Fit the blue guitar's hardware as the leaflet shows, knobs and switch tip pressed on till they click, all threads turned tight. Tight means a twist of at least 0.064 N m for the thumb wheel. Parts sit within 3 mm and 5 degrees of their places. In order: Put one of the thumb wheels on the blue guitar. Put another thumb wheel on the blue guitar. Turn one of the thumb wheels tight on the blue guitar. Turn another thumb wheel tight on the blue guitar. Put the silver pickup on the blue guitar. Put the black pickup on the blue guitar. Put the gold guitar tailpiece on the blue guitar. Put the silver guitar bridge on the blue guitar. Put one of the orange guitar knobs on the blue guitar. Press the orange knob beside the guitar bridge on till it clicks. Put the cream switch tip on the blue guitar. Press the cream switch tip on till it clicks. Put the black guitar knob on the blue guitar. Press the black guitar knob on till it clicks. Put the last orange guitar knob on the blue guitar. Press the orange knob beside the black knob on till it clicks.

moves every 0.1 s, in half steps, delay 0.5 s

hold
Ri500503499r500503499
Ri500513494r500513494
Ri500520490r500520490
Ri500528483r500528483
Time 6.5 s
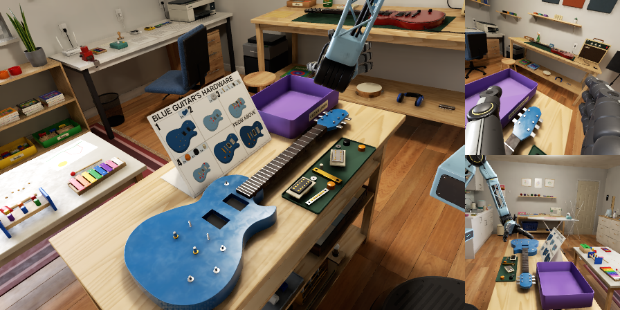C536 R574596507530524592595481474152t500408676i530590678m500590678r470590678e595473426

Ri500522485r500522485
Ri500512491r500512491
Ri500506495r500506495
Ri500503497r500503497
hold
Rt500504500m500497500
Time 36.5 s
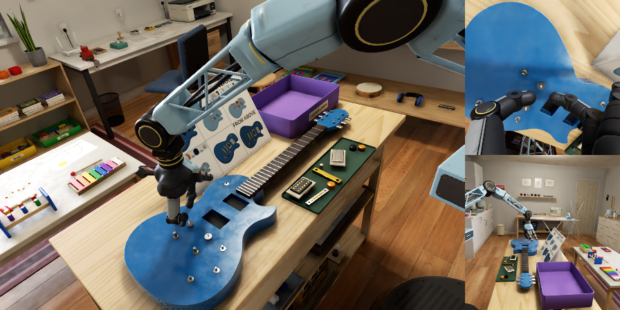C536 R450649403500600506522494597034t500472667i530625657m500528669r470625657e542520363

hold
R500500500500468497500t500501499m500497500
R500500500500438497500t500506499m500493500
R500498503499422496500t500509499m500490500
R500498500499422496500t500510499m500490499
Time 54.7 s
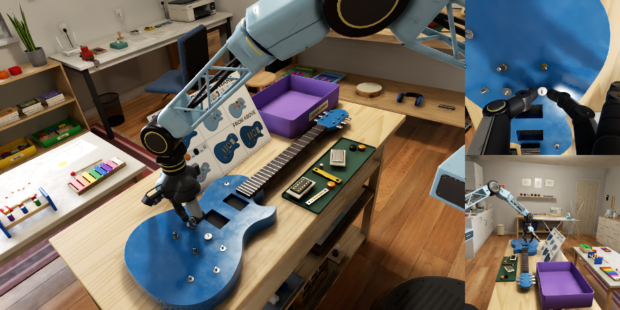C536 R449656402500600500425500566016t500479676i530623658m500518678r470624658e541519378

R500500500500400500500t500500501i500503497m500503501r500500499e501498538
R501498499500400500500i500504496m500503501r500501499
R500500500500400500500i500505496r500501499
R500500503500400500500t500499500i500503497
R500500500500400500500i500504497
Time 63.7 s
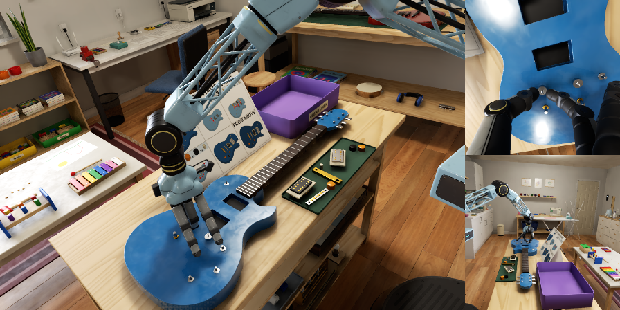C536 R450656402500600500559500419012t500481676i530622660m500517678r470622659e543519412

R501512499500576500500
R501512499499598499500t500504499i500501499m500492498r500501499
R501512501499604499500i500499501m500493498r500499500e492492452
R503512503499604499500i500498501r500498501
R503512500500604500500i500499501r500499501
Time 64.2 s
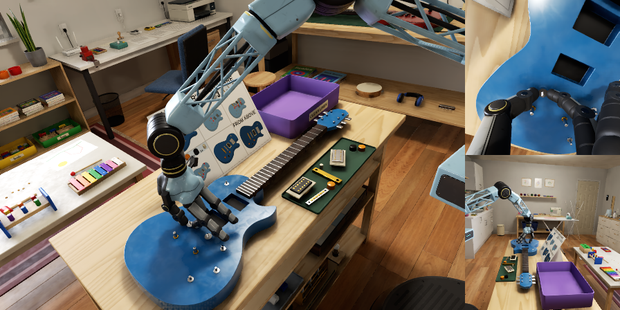C536 R449658402500600500591500460014t500482675i530623659m500519678r470622659e543523420

R504512501499604499500
R506512500499604499500i500501499r500503498
R504512499499604499500
R504512499499604499500
R503512497499602499500i500498501
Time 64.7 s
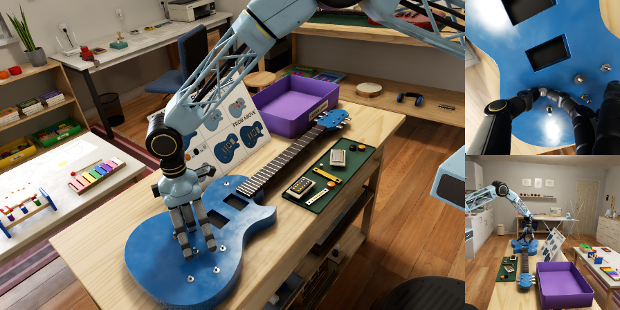C536 R449658402499600500529500404012t500483675i530619662m500517678r470617664e542520410

R503512497500602500500i500497502r500499500e494504449
R503512497499604501500i500496503r500499501e494506446
R503512497499604501500i500497502r500498502e496506451
R501512496499604501500r500496503
R501512496499604501500r500499500
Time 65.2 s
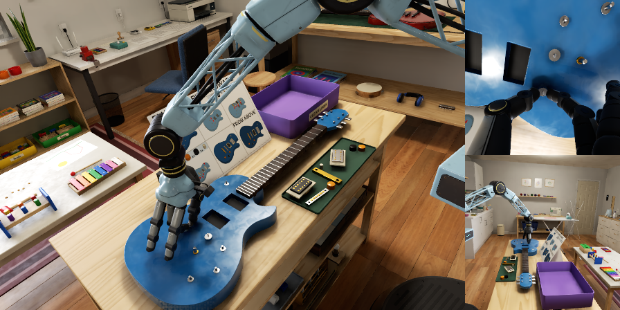C536 R449658403500600500442500418012t500483675i530619662m500517678r470619662e541519400

R500512494499604501500
R499512496499604501500r500499501
R499512496499604501500
R499512496499604501500
R497512497501602501500r500499500e494520449
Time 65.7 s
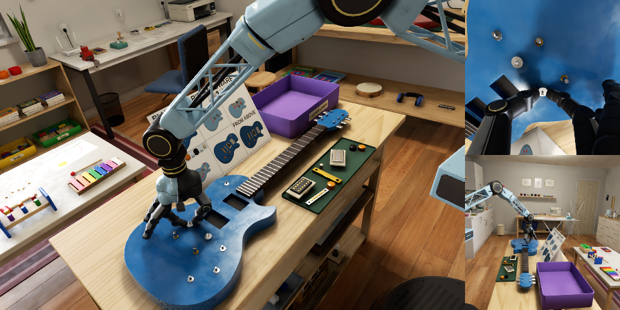C536 R450658403500600500400500495011t500483675i530614665m500517678r470616665e540519387

R497512497501600501500r500501499e494522446
R497512497501600501500e494524452
R497512497500600503500m500493498r500499500e496522456
R497512500501600501500
R497512500500600500500
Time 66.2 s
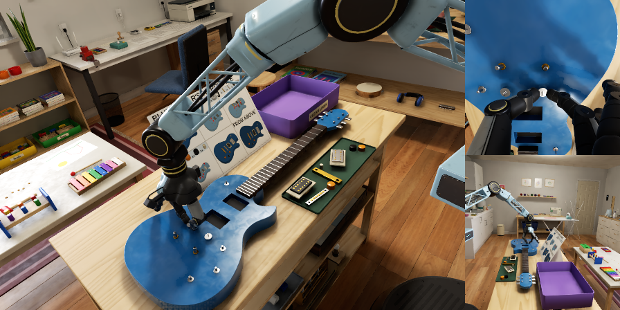C536 R450658403500600500435501576011t500483675i530614665m500517678r470615665e540521377

R497512500500600500500
R497512500501598501500
R499512499501598501500e497530458
R499512501500596500500e497534458
R499514501501598499500e494558438
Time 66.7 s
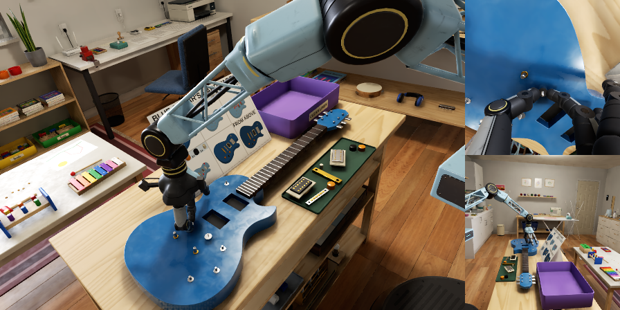C536 R450658402500600500517500599011t500483675i530614665m500517678r470613665e539526366

R501514501501600499500e496580417
R500514500501590499500e497590418
R499512501500556500500e497566449
Re497534480
hold
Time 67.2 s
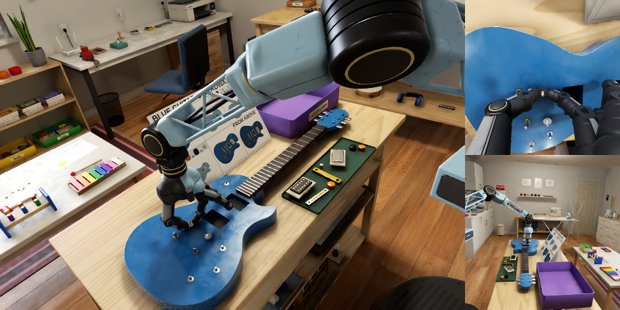C536 R450658402500600499586500552011t500483675i530614665m500517677r470613665e539531357

hold
R501498501t500502500m500496499
R500486503501496499500t500501500m500499500e503484506
R500486503501466499500t500500499m500501500e503462525
R499488501500432500500t500500499
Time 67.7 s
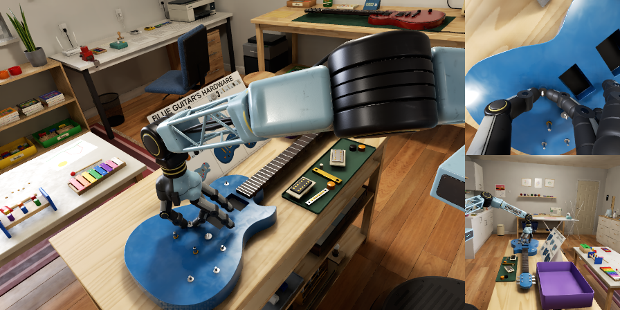C536 R449658402500600499600500504011t500483675i530614665m500517677r470613665e538545343

R500496500500414500500t500497500i500505497r500505497
R500498500500412500500t500497501i500508494r500508495
R501498499500412500500t500497501i500507494r500508494
R501498501500410500500i500504496m500501500r500505495e501478521
R500500500500408500500i500503497r500503497
R500500500500408500500i500503497
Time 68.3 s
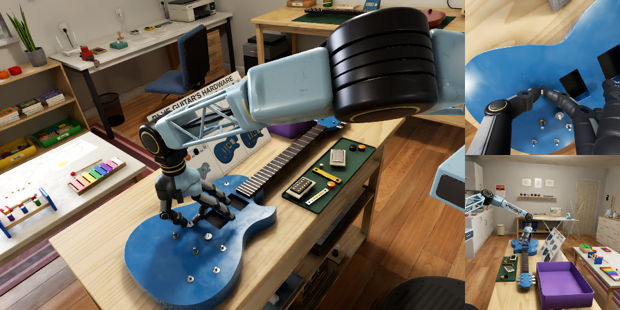C536 R449656403500600500596500528011t500483675i530614665m500517677r470613665e539539347

R499498501500408500500
R500498500500406500500i500507494e501480527
R501500499500406500500t500503500m500496500
R501500499500408500500t500506498i500506494m500490497r500503498
R501498501500408500500t500500501i500504496m500501500r500504497
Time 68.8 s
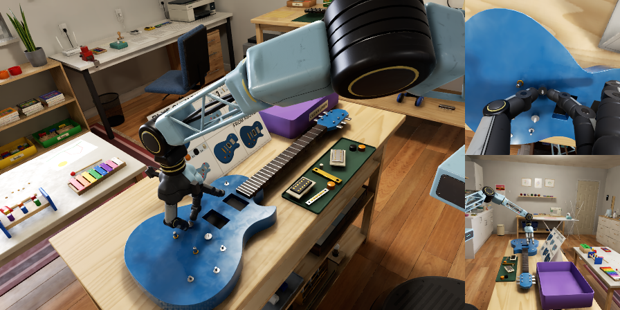C536 R449656402500600500546500589015t500480675i530618663m500518678r470619662e539533353

R501500501500406500500t500501501m500500501e501482533
R500498500500404500500t500510496i500502498m500485494r500499500
R500500500500404500500t500500501i500504496m500501501r500501499
R501498501500404500500t500499501i500505496m500503502r500503497
R501498501501404499500t500496502m500506503e501486535
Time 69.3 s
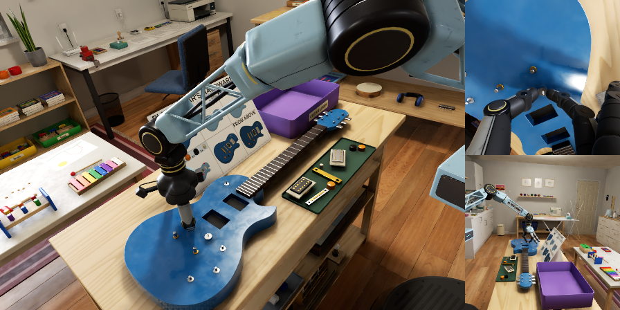C536 R449656402500600500464500593010t500482675i530622659m500515677r470621660e539527361

R500498500501404499500m500502501
R500500500500404500500t500499500
R501500501500402500500e503488540
R501498501500400500500
R501500499500400500500i500502498
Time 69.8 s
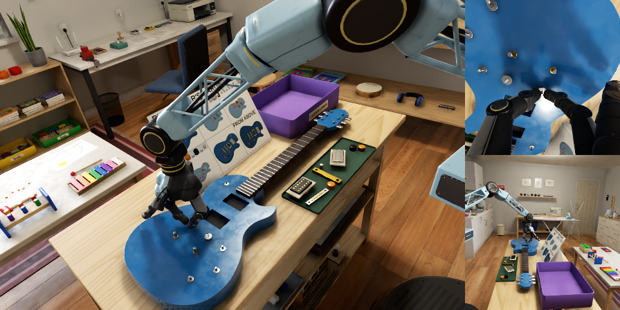C536 R449656402500600500405500532006t500484675i530620661m500513677r470622660e540522371

R501500501500400500500e503492542
R501500501501400499500
R500500500501398499500i500503497
R499504501500412500500
R500514503499448499500
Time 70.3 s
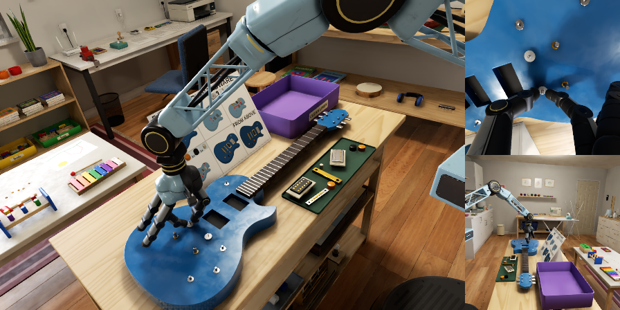C536 R450656402500600500415500447009t500483676i530623659m500515678r470622659e541519381

R501522499499494499500
R501518499500548500500e493512473
R503514500500586500500e494508455
R501512499500604500500i500502498r500503497e493510451
R501512499500606500500t500505498i500501499m500492497r500501499e493512453
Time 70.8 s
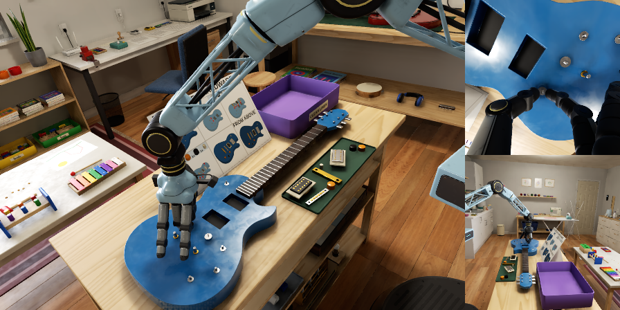C536 R450656402500600500488500401009t500483676i530623659m500515678r470622659e541517392

R503512500500604500500i500499501r500499501e496514453
R501512499499602501500i500498502r500498501e494516455
R501512499499602501500t500504499r500499501
R501510499500602500500
R501512499499602499500r500497502
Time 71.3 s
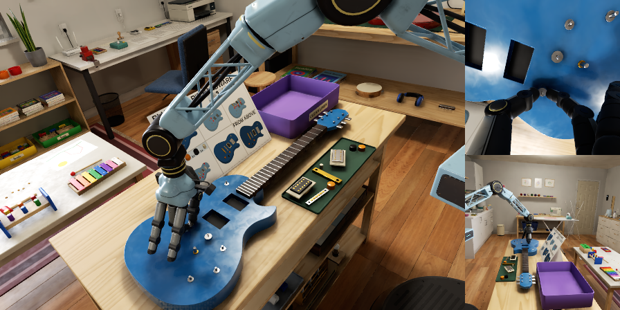C536 R449658402500600500449500414012t500482676i530622659m500517678r470622659e540519387

R500512497499602501500r500499501
R501512499499602501500e496522453
R500512497500600500500r500499501
R500512497500598500500r500500499
R500512497500598500500
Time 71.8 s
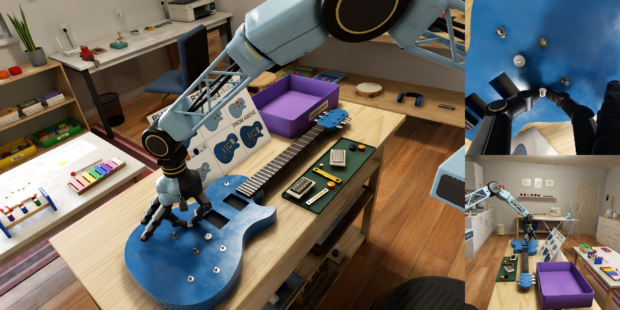C536 R449658403500600500401500487010t500483675i530620661m500516678r470620661e540522376

R499512499501598501500r500501499
R499512499501596501500r500498501e496528459
R499512499500596500500e497530460
R499512499500598500500e497530463
R499512499500594500500e499528467
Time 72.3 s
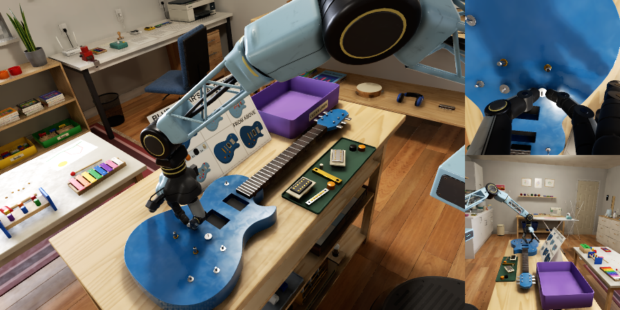C536 R450658403500600500427500568010t500483675i530620661m500516678r470618663e539526366

R501512499501564501500
hold
hold
hold
R501522499m500492498
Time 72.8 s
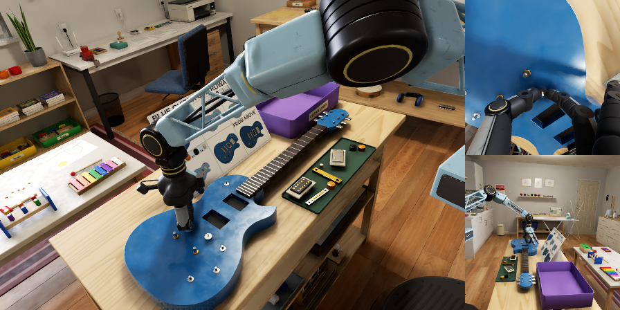C536 R449658402501600500504500600010t500483675i530620661m500516678r470616664e538531357

R501532499500508500500
R503534500500540500500
R503534500499572499500r500501500
R501534499500590497500e494542472
R501534499500592497500e494546469
R503534497501566499500i500500499e494538475
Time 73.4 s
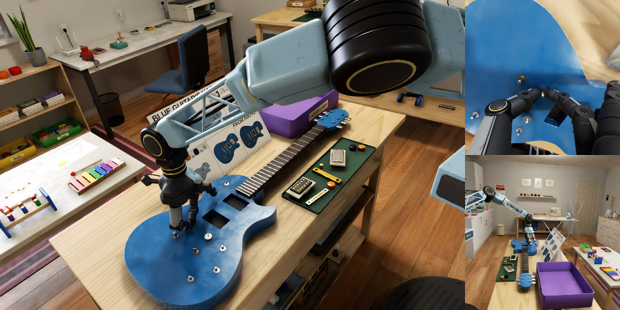C536 R449658402500600500530500595010t500484675i530620661m500517678r470616664e538533354

hold
Ri500500499r500501499
Ri500499501
hold
R503532497
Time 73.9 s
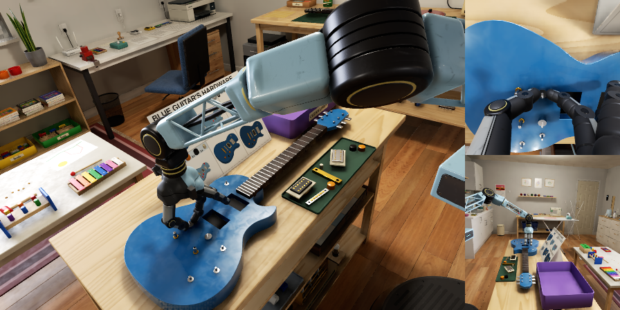C536 R449658403500600500576500565009t500484674i530620661m500517677r470617663e538537351

R503532497499506499500
R503532497499526499500
R503532497500550497500
R501532496501544499500
R501532499501522499500
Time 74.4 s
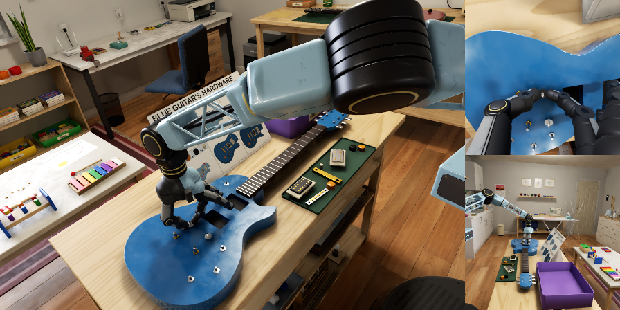C536 R449658403499600500583500555009t500484674i530619662m500516677r470618663e538538349

hold
hold
R501510499t500502500m500495499
R501484499t500501500m500499500e506494492
R501458499t500500499m500500499e511480492
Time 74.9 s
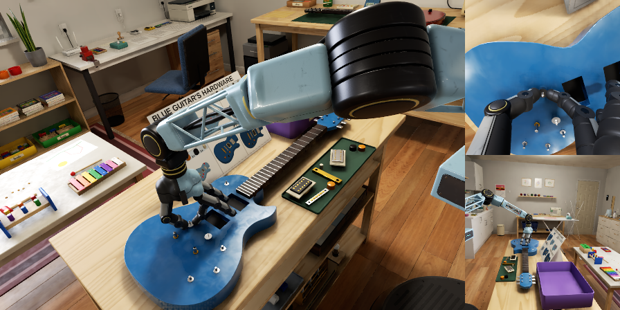C536 R449658403499600500594501534010t500484674i530618663m500517677r470618663e538540348

R501438499500498500500t500499501i500506495m500498500r500507495e513470496
R503452497500466500500t500502500i500502498m500494499r500503498e510466504
R503484497500430500500t500497502i500506495m500502502r500506495e507470513
R506500494500412500500m500502501e506472517
R511500492500410500500e507470516
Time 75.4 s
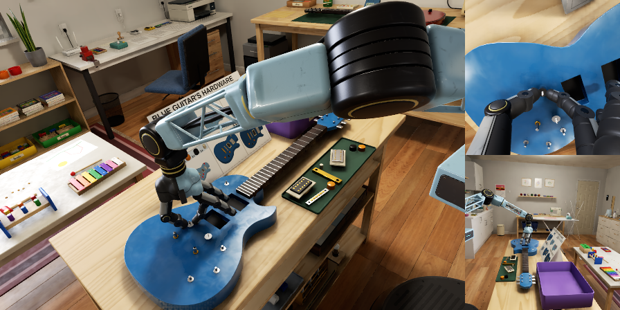C536 R449656403500600500594499533009t500484674i530618663m500516677r470618663e538539347

R514498489500410500500e510466516
R517500486500408500500e510466516
R518500484500408500500
R520500483501408499500
R520500483501406499500
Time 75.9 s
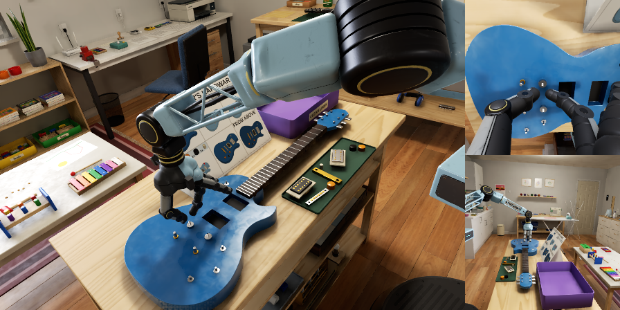C536 R450649401500600500568500574011t500482676i530625657m500516678r470624657e541531349

R520500483500404500500e513466521
R521498484499404499500e513466521
R520498483500404500500
R520500483501402499500
R520500483501400499500
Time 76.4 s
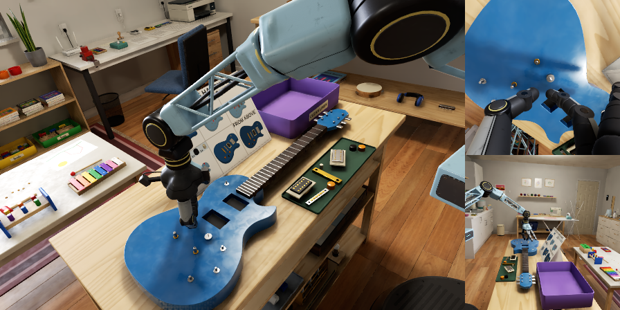C536 R455649397500600501491499600012t500481676i530625657m500516678r470625657e544522353

R520500483499400499500e513472533
R516500487499402499500
R513500490500402500500
R507498493500400500500
R506498497500400500500
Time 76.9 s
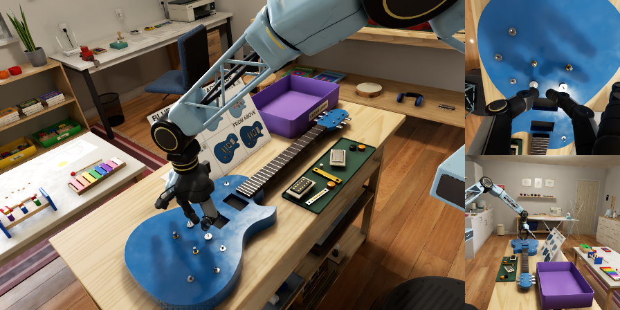C536 R460649393500600501417500556012t500481676i530625657m500516678r470625657e548512360

R503500500500400500500e500490545
R501502501501398499500
R500500500501396499500
R499498501500396500500
R500498503499396499500e500496551
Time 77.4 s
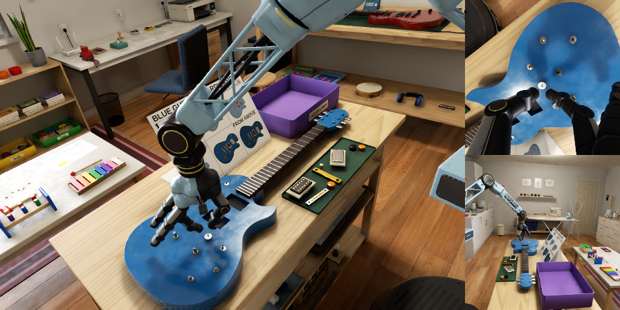C536 R463649390500600500405500469012t500481676i530625657m500516678r470625657e550506370

R501500501500396500500
R501502499500394500500
R500500500500396500500
R501500501500396500500e500504548
R500500500500396500500
